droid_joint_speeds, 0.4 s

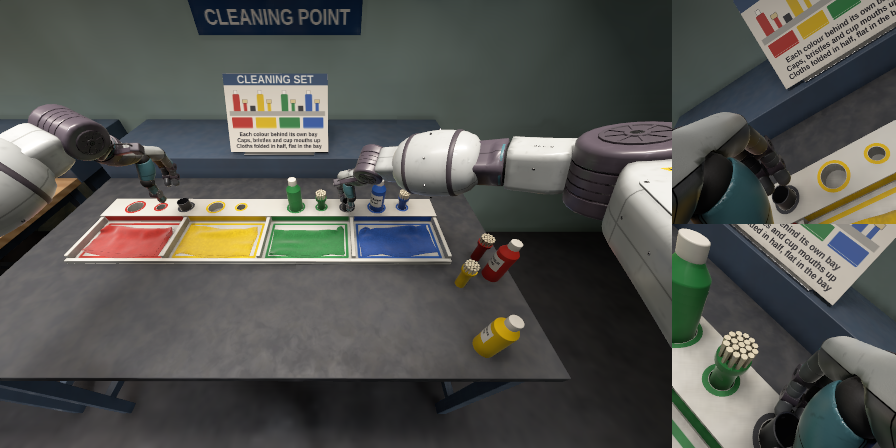R joints 110 29 -109 83 57 -43 57, 869 -41 63, 1 0 -100, 96 30 1, 32, tips 22 32 153, 30 84 154, 6 84 154. L joints 75 68 -46 98 60 -66 30, 767 496 204, 0 0 -100, -100 -8 0, 56, tips 21 -20 153, 30 -96 154, 5 -96 155. Torso joints 473. Base. Head 0 46. Camera 201 0 635, 70 0 -72, 0 -100 0

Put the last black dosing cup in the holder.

[0.00, 0.00, 0.00, 0.00, 0.00, 0.00, 0.00, 0.69, -0.003, -0.032, 0.006, 0.003, 0.024, 0.005, -0.001, 0.015, 0.002, 0.00, 0.00, 0.00, 0.00, 0.00, 0.00, 0.00, 0.53, 0.000, 0.000, 0.000, 0.000, 0.000, 0.000, 0.000, 0.000, 0.000, 0.000, 0.000, 0.000, 0.000, 0.00, 0.00]
